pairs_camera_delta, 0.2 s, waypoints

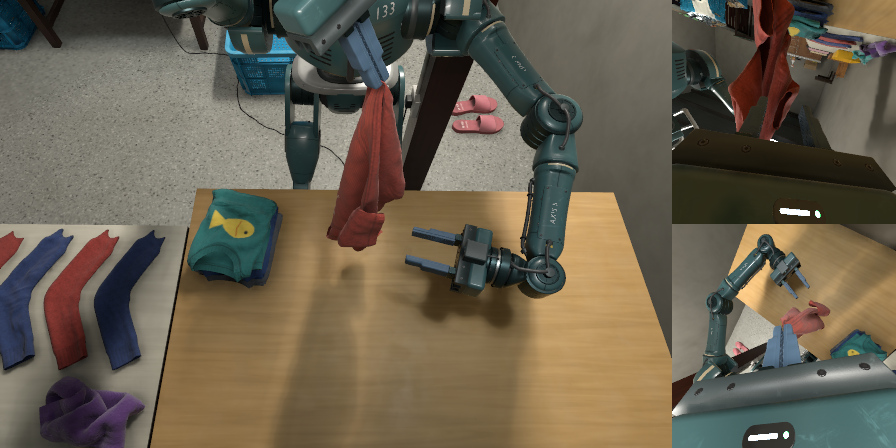R 43 -170 445, 45 51 73, -68 73 -10, 2. L 140 40 694, -95 -24 19, -30 86 -42, 45. Base. Camera 859, 2 -43 -90

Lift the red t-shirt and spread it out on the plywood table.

R: position x=-1 y=-7 z=+3 rotation rx=+0.1 ry=+0.0 rz=-0.1 grip=-2 | L: position x=-7 y=-5 z=+2 rotation rx=+0.4 ry=+1.0 rz=+2.8 | base forward=+0 left=+0 turn_left=+0.0
